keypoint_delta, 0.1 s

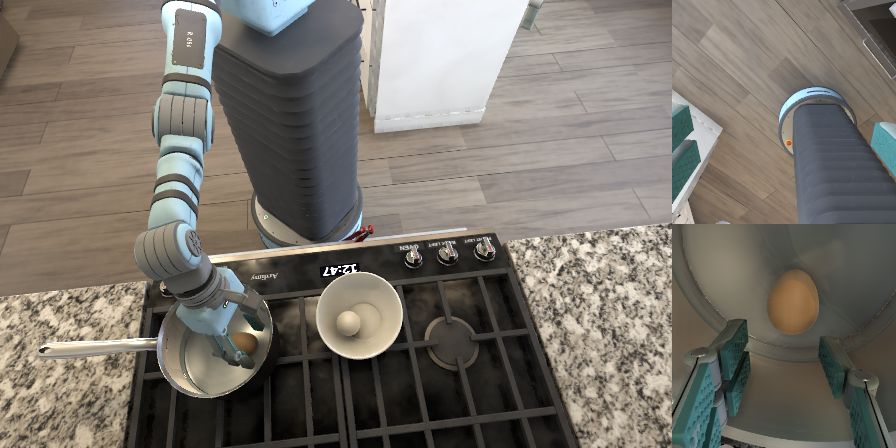R -164 632 132, 24 93 -28, 28 21 94, 53. L 394 459 730, 0 100 0, -63 0 -78, 120. Camera 905, -2 87 48, 100 3 0

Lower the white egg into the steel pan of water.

R495460506500500500499499500 L500500501500499499500499499
